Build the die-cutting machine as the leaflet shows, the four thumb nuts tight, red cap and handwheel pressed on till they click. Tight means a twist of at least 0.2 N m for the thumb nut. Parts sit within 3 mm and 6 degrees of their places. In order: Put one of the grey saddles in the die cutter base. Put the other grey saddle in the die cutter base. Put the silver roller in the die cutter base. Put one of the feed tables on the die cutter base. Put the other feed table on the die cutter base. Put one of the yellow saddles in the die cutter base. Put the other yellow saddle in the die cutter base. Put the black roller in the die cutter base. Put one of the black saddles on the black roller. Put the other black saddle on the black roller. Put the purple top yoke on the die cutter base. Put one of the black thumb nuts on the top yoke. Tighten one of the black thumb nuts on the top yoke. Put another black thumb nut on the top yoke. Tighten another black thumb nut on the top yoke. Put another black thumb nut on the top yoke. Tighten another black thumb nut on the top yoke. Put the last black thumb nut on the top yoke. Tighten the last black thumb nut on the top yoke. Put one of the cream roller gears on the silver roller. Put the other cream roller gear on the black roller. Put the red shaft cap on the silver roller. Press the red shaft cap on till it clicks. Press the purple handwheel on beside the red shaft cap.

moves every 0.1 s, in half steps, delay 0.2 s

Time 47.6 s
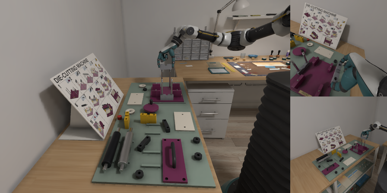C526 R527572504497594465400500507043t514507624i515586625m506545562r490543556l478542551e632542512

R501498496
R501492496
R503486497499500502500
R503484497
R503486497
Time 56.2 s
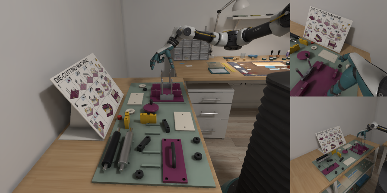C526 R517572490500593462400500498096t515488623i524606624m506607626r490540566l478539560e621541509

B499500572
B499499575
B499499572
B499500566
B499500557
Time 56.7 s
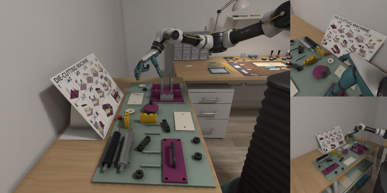C526 R498572449510593464404500472096t515488623i524606624m506607626r490540566l478539560e593541494

B499500546
B500500532
B500500517
hold
hold
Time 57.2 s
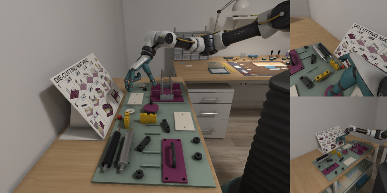C526 R492572423516593466409500458096t515488623i524606624m506607626r490540566l478539560e580541483

hold
hold
hold
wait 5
R500500487503504503500t500516501i500485501m500488499
R497508472505508504500
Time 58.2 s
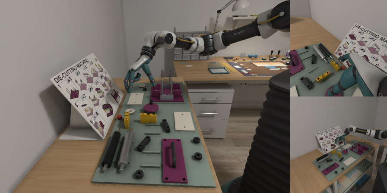C526 R492572423515593466409500458096t515488623i524606624m506607626r490540566l478539560e580541483

R490520446509514508500t500513500i500488500m500488500
R485528423512520510500t500512500i500489500m500487501
R481532408516524513500t500515500i500488500m500488500
R479534401517528514500t500513500i500489500m500488500
R479536396519530515500t500504500i500495500m500489500
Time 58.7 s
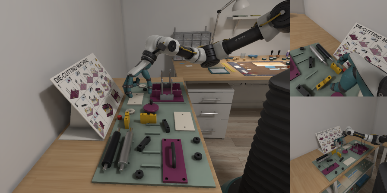C526 R489577411506596471405497470062t515509624i523585626m506588626r490540566l478539560e579561461

R480538394519530515500t500502500i500495500m500495500
R479540396520528513500t500502500m500496500
R479540396520528513500t500505499i500496499m500498499
R481536403519528515500t500502500i500499500m500498500
R485532411517524514500t500507499i500496499m500496499r500500499l500500499
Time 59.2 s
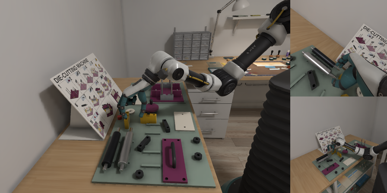C526 R482588385490599487401489494041t515518624i523574626m506576625r490540566l478539560e582571416

R488524432514518511500t500499500i500501500m500499500r500501500l501500500
R494514454509512508500r500500501
R498506480503506505500r500500501
R501498493
R503498500
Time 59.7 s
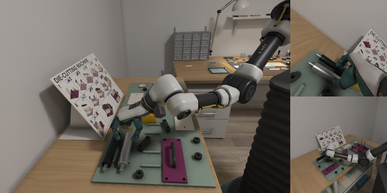C526 R478595367480598502402480509038t515521624i523574625m506573625r490540566l479539560e584566398

hold
hold
hold
hold
R503502497
R503512497502498501500
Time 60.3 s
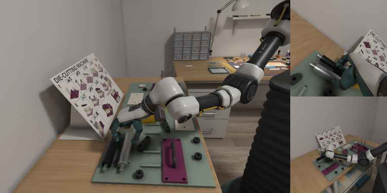C526 R478595367479598501403479509039t515520624i523574625m506573625r490540566l479539560e584566398

R503524493
R503532493501498498500
R504532495
R504526498
R503516500
